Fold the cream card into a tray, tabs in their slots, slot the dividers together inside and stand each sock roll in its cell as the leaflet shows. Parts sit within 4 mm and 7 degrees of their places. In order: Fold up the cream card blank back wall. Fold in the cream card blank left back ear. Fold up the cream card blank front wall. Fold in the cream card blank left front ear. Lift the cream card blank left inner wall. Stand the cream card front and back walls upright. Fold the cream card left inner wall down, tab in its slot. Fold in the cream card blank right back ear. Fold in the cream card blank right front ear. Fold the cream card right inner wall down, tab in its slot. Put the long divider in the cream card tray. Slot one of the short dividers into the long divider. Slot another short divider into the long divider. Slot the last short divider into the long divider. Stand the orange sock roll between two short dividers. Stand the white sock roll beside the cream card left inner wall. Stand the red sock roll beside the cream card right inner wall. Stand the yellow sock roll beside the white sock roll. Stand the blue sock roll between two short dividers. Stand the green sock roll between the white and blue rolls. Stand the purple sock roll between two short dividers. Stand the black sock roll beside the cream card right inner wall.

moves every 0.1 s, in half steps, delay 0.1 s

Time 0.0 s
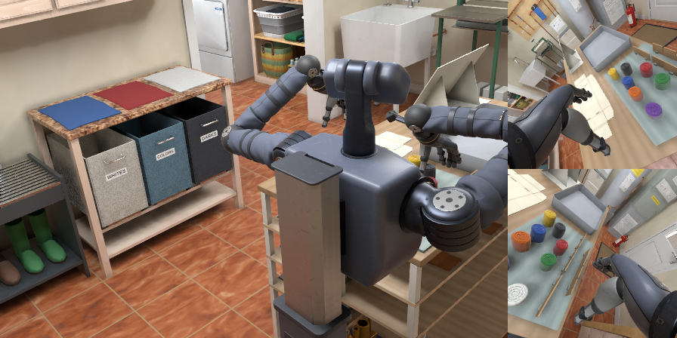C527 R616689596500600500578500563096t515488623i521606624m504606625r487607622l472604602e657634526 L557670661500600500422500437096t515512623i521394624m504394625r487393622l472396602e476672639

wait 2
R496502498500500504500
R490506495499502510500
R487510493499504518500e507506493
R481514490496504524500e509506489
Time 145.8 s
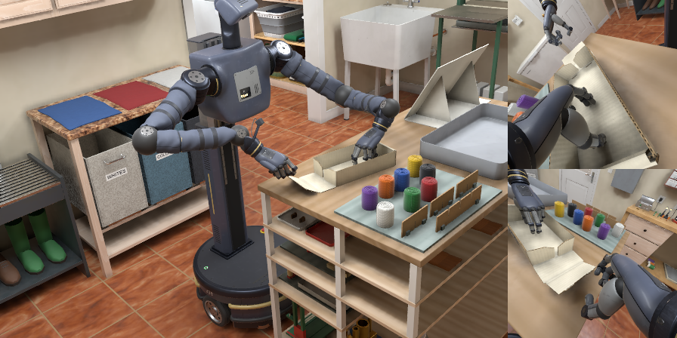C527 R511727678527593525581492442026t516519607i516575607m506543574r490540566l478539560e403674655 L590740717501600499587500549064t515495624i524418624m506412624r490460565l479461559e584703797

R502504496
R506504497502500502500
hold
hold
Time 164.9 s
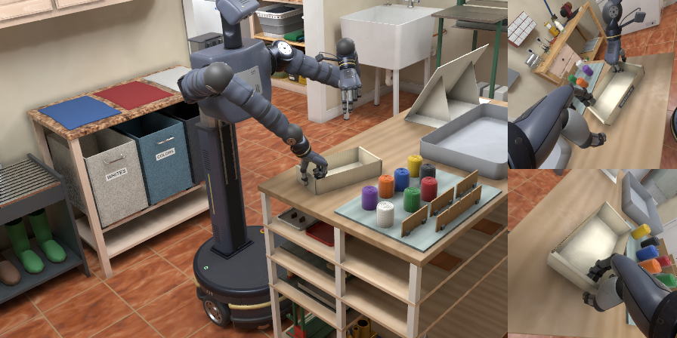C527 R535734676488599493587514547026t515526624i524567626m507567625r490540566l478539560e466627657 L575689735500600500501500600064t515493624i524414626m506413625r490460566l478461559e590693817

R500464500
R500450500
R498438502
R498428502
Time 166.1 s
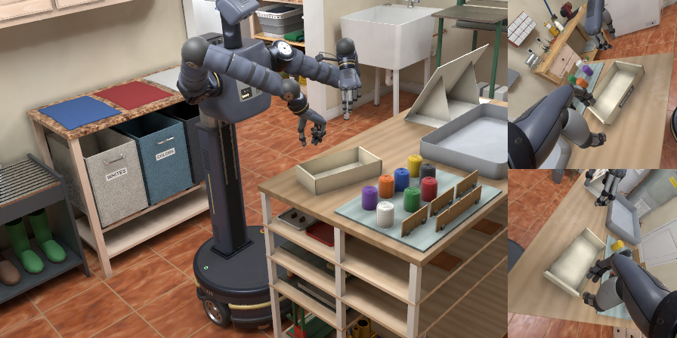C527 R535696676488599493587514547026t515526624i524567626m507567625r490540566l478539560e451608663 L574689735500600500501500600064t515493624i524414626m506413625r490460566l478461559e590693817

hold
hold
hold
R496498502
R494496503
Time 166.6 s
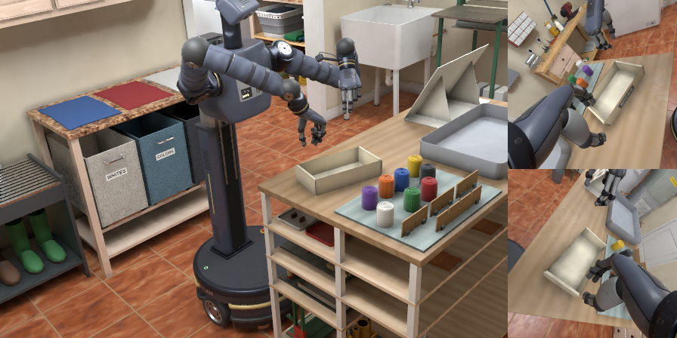C527 R535696676488599493587514547026t515526624i524567626m507567625r490540566l478539560e451608663 L575689735500600500501500600064t515493624i524414626m506413625r490460566l478461559e590693817

hold
hold
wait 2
R504500504502500498500
R511496515507498493500
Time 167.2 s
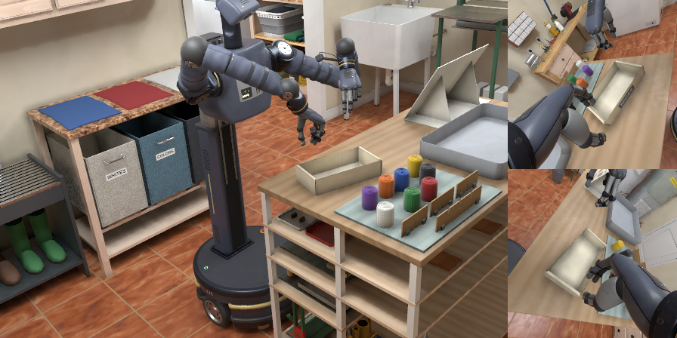C527 R534695677488599493587514547026t515526624i524567626m507567625r490540566l478539560e450607664 L575689735500600500501500600064t515493624i524414626m506413625r490460566l478461559e590693817

R522492530511496485500e497514490
R533484543516494477500e497520486
R544474552523494468500e494528479 L500500500
R552462556525496460500e490540473
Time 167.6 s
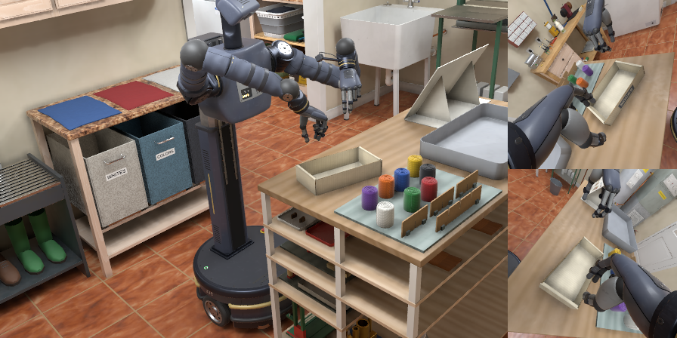C527 R539694683498600500587501550026t515526624i524567626m507567625r490540566l478539560e450610662 L574689735500600500501500600064t515493624i524414626m506413625r490460566l478461559e590693817

R556450553528500454500e486546471
R557438543528506450500e483552468
R554428526526516450500e479558468
R548424506524524452500e473564468
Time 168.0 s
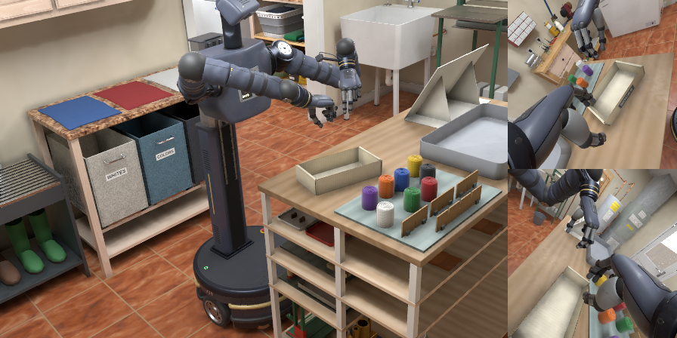C527 R552683694530594519581465547026t515526624i524567626m507567625r490540566l478539560e447618656 L575689735500600500501500600064t515493624i524414626m506413625r490460566l478461559e590693817

R540424481522532456500
R528434456519542463500e464572471
R511450435514548475500e460574475
R491474419511550489500e455574480
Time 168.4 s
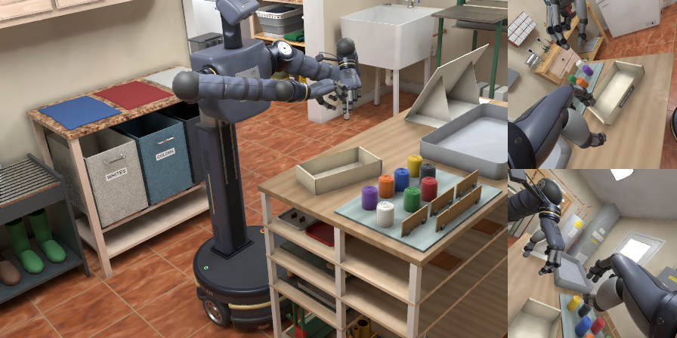C527 R562667691562576521573435522026t515526624i524567626m507567625r490540566l478539560e441631650 L575689735500600500501500600064t515493624i524414626m506413625r490460566l478461559e590693817

R471496413508548503500e451570486
R455516416505544516500e447566490
R438536427502536528500e450558496
R424550444499526536500e448552500
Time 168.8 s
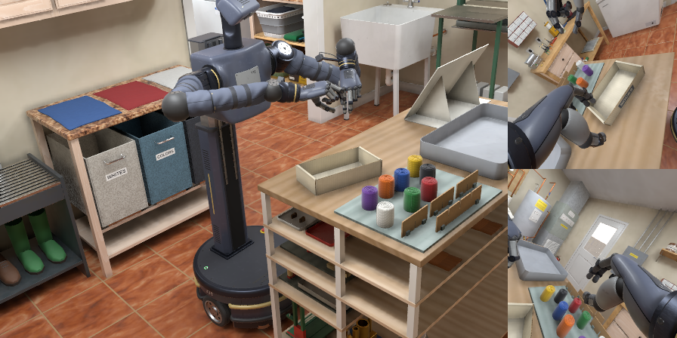C527 R557665673565576502576435492026t515526624i524567626m507567625r490540566l478539560e431645647 L575689735500600500501500600064t515493624i524414626m506413625r490460566l478461559e590693817

R413556461499516542500e448542504
R406556476498506546500e449536506
R404554490500498546500e451530508
R405548504501490542500e455528510
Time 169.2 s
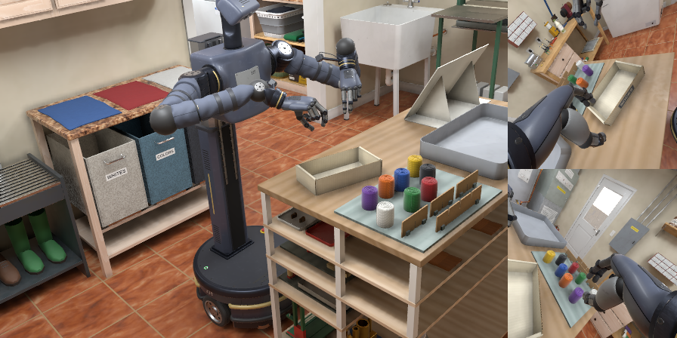C527 R538677663541591495589459481026t515526624i524567626m507567625r490540566l478539560e420655648 L575689735500600500501500600064t515493624i524414626m506413625r490460566l478461559e590693817

R411538511501486540500e459520509
R418530515501482536500e469516510
R430522516502482530500e473512508
R443516515502484522500e481508509
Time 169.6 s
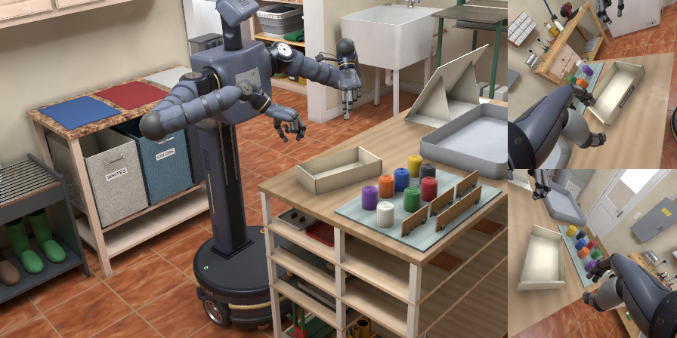C527 R515687666511599498599489491026t515526624i524567626m507567625r490540566l478539560e409660651 L575689734500600500501500600064t515493624i524414626m506413625r490460566l478461559e590693816

R459512513503488516500
R475506508501492510500
R488502503
R498500502
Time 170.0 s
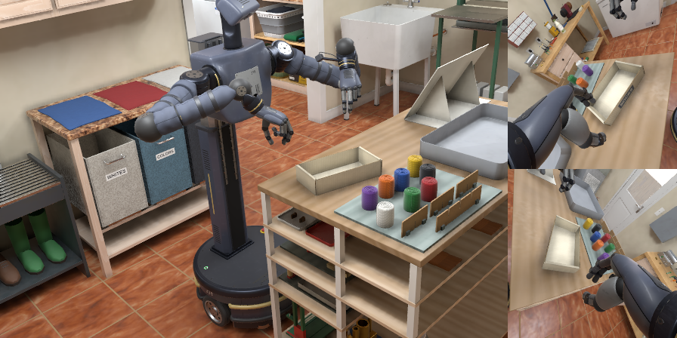C527 R507689668501600500600499499026t515526624i524567626m507567625r490540566l478539560e407661652 L574689735500600500501500600064t515493624i524414626m506413625r490460566l478461559e590693817

hold
hold
hold
R500500500 B499500497
B496500490
